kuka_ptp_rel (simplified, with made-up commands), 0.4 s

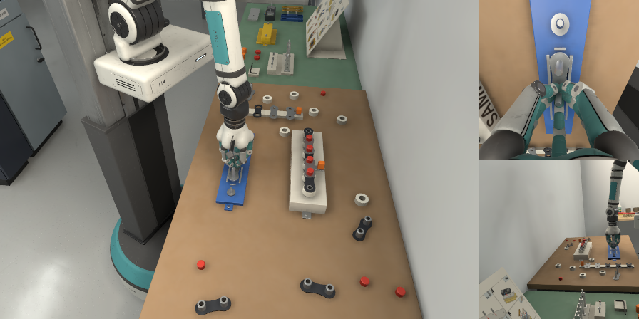R joints 3 32 138 1 10 -156, 391 -18 894, 0 0 -100, -88 48 0, 4, tips 0 -9 146, 9 -3 147, 6 8 146, -6 9 147, -10 -3 147. Torso joints 793. Base. Camera 805 -648 1620, -39 61 -69, 85 53 0

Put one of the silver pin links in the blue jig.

PTP_REL {A1 -0.23, A2 1.81, A3 -0.87, A4 -1.84, A5 -0.44, A6 2.05}
GRIP(0.0)
SET_index({index_x 0.5, index_y -1.0, index_z 0.5})
